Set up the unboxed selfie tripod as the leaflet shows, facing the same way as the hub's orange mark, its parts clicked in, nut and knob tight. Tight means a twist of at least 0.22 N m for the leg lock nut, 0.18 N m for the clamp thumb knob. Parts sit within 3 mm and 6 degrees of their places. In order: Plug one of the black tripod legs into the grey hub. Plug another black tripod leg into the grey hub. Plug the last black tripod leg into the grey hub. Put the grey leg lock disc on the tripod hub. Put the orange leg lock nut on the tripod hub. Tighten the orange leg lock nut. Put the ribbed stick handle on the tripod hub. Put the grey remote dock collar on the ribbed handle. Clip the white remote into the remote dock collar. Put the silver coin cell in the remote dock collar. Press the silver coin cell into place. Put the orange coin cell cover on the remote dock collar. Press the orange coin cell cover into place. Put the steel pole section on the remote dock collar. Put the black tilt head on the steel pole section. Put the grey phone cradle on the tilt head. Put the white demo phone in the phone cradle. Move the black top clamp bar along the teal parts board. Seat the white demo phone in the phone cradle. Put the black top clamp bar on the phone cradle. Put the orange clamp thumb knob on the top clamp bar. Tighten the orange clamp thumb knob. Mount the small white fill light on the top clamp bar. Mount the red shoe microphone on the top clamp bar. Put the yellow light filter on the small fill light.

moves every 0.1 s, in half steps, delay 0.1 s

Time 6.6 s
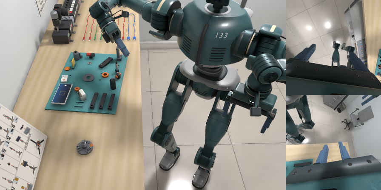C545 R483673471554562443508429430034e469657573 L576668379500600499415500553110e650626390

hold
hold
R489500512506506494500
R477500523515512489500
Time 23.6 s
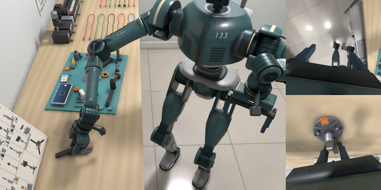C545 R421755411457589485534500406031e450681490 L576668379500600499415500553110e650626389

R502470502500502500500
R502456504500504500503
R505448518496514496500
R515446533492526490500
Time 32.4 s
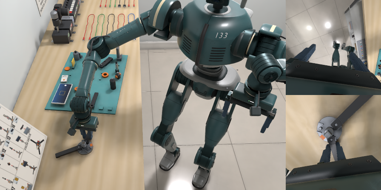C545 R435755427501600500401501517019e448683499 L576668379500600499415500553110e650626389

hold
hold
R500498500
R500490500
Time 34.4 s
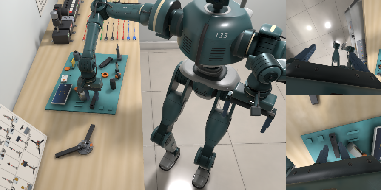C545 R436747479500600500400500510034e449661546 L576668379500600499415500553110e650626389

hold
hold
R498510500
R498518500502500498500
R498528500
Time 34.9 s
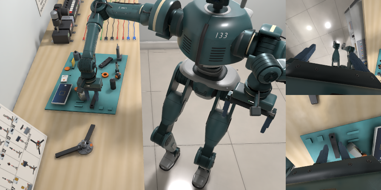C545 R435749479500600500400500510034e448663545 L576668379500600499415500553110e650626389

R498530500
R498526500
R500516500
hold
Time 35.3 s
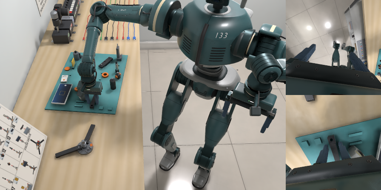C545 R435754479501600501400501510034e448665544 L576668379500600499415501553110e650626389

hold
R498500500500500500466
hold
R500500500
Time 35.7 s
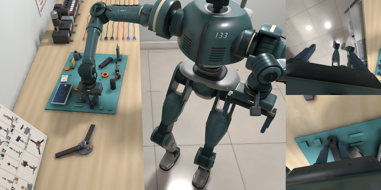C545 R435755479501600501400501510032e448665544 L576668379500600499415500553110e650626389

hold
hold
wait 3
R500490500
R500478498500502500500
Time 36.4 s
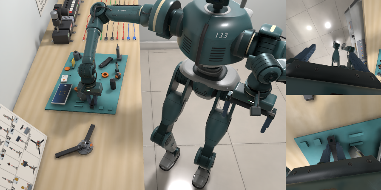C545 R435755479501600501400501510019e448665544 L576668379500600499415500553110e650626389

R500464492500508500500
R501452484502516500500
R504448462500532500500
R507450444500548500500
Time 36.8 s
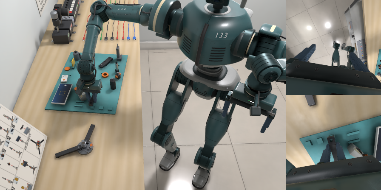C545 R435747478501600501401501516019e448663544 L576668379500600499415501553110e650626389

R507458428500560500500
R506464422500566500500
R508472420502570500500e485526431
R508476418500572500500
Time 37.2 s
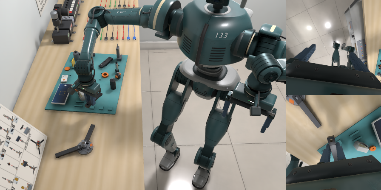C545 R436738464501600501416500554019e446668536 L576668379500600499415501553110e650626389

R508482418500572502500
R508490418500572500500
R508496418500572500500
R508502420500570500500
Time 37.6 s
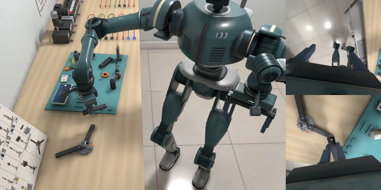C545 R438734446501600501456500590019e444673520 L576668379500600499415501553110e650626389

R510508418500572502500
R510514418500572502500
R508520418500572500500
R508526420498570500500
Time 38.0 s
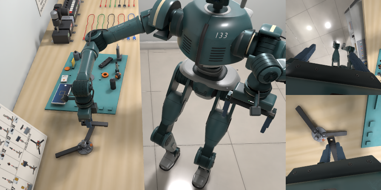C545 R440736426501600501513499599019e447680498 L576668379500600499415501553110e650626389

R507534424498566502500
R507540432500560502500
R504542450500546500500
R503542468500530500500
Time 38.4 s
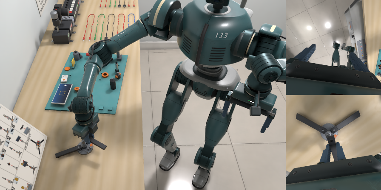C545 R442743412500600501553499585019e452683486 L576668379500600499415501553110e650626389

R501534486498514500500
R500532496498504500500
R498512500
hold
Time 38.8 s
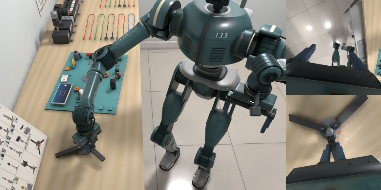C545 R442750408500600500564500576019e456686481 L576668379500600499415501553110e650626389

R500500500
hold
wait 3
R500502500
R502506500502502500500
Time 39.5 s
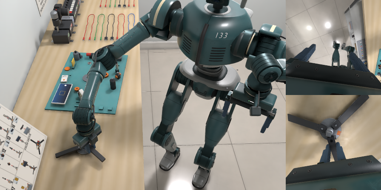C545 R442750408500600500564500577019e456686481 L576668379500600499415500553110e650626389

R502510500
R502512500502500500500
R502510500
R502510498
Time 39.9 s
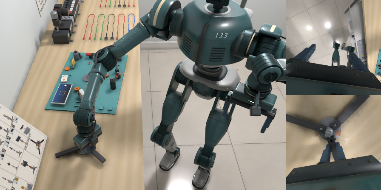C545 R442752408500600501565499576019e457687480 L576668379500600499415500553110e650626389

R500510498
R500510498
R500510500
R500510502
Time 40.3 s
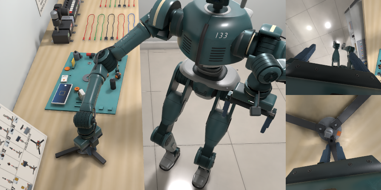C545 R443754408500600501565499576019e458687479 L576668379500600499415500553110e650626389

R500510502
R500510502
R500508502
R500500500
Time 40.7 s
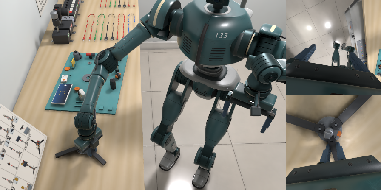C545 R443756408500600501565499576019e458688479 L576668379500600499415500553110e650626389

R500498502
hold
R500500502
hold
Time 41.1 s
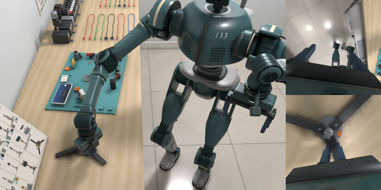C545 R443756408500600501565499576019e458688479 L576668379500600499415500553110e650626389

hold
R500500502500500500512
hold
hold
hold
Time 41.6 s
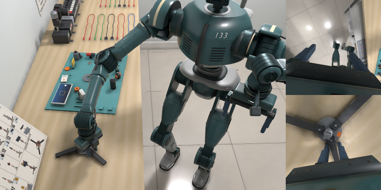C545 R442756408500600501565499576031e458688479 L576668379500600499415500553110e650626389

R500498498
R500488500
R498476502
R489464514500502498500
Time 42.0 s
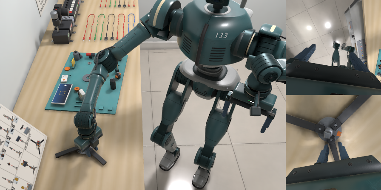C545 R443754408500600501564499576031e458688480 L576668379500600499415500553110e650626389

R478456533500502498540
R459458562500502500540
R446466588500502500540
R437474609500502500539
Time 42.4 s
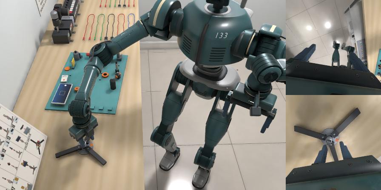C545 R436746418500600501566499575045e452685487 L576668379500600499415500553110e650626389

R436482621502502500500
R440484625500504498500
R446486628
R454490630500502500500
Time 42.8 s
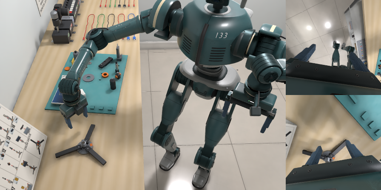C545 R422741447501600501567499574079e445678517 L576668379500600499415500553110e650626389

R462494632500502500500
R472498635500504500500
R480500637
R488504640502504498500
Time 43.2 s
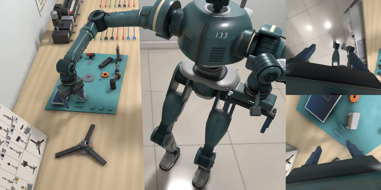C545 R416740472500600500569500573079e446670535 L576668379500600499415500553110e650626389

R498508640
R508512638500502500500
R514516637500504500500
R522520635e536422544
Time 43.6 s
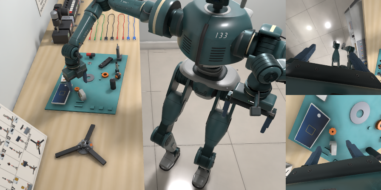C545 R416742502500600501570499571079e452653553 L576668379500600499415500553110e650626389

R528522627e534440536
R529526605500502500500
R524530581
R516526549500502498500
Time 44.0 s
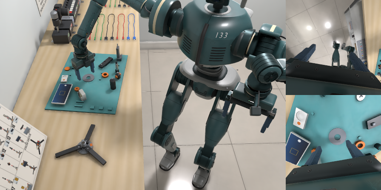C545 R422748528501600501572499570079e459638561 L576668379500600499415500553110e650626389

R505518520
R502510506
hold
hold
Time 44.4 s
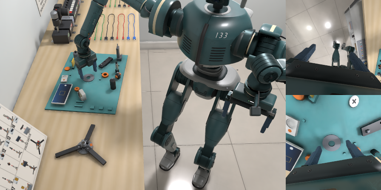C545 R423751531501600500572499569079e459638561 L576668379500600499415500553110e650626389

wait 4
R500502500
R498506498500500502500
R496508494
R496510492
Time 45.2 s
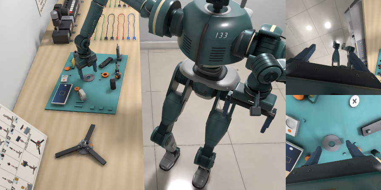C545 R423751531501600501572499569079e459639561 L576668379500600499415500553110e650626389

R496510494502500502500
R496510496
R498510498
R498510500
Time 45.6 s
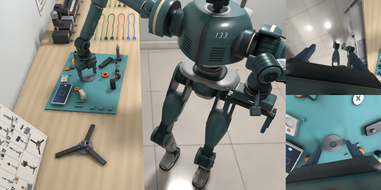C545 R422754529500600501572499569079e458641560 L576668379500600499415500553110e650626389

R500510500
R500510500
R500512500
R500512500
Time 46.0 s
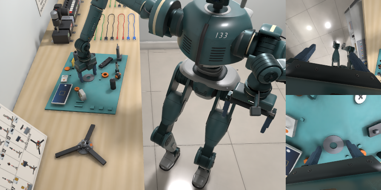C545 R422756529500600501572499569079e457642559 L576668379500600499415500553110e650626389

R500512500
R500500500
hold
hold
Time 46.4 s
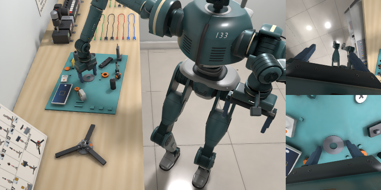C545 R422756529500600501572499569079e457643559 L576668379500600499415501553110e650626389

hold
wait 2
R500498502
R500498502500498500460
R502498502500498500460
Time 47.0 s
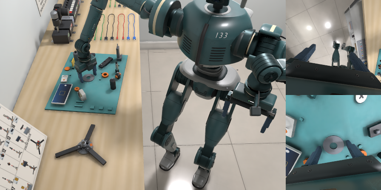C545 R422756529500600501572499569079e457643559 L576668379500600499415500553110e650626389

R500498500500500500460
R500500500500500500460
R500500500498500500490
R500500500500500500490
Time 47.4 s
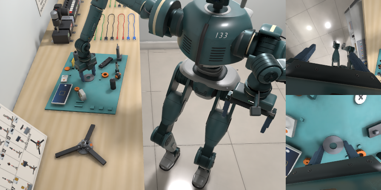C545 R422756530500600501571499570064e457642559 L576668379500600499415500553110e650626389

R500500500500500500490
hold
hold
hold
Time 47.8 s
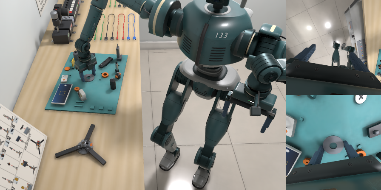C545 R422756530500600501571500570064e457642559 L576668379500600499415500553110e650626389

hold
R500490500
R500480498
R501464484
R502452464
